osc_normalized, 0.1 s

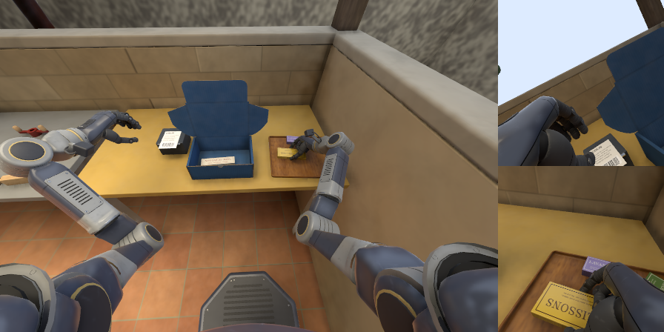R 643 -226 22, 7 52 -85, 99 -14 0, 33, tips 15 14 125, 15 80 125, 6 44 64, -10 41 57, -22 40 52. L 554 352 232, 52 -31 -80, -81 11 -57, 27, tips 15 -26 125, 21 -67 126, 4 -68 125, -12 -68 122, -28 -70 109. Base. Head -2 50. Camera 111 -3 582, 63 -3 -77, -4 -100 0

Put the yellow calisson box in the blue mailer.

[0.000, 0.001, 0.009, 0.000, 0.000, 0.000, 0.62, 0.000, 0.000, 0.000, 0.000, 0.000, 0.000, 0.000, 0.000, 0.000, -0.002, 0.008, -0.008, -0.001, 0.006, -0.004, 0.000, 0.000, 0.000, 0.000, 0.000, 0.000, 0.45, 0.000, 0.000, 0.000, 0.000, 0.000, 0.000, 0.000, 0.000, 0.000, 0.000, 0.000, 0.000, 0.000, 0.000, 0.000, 0.000, 0.000, 0.000, 0.000, 0.000]
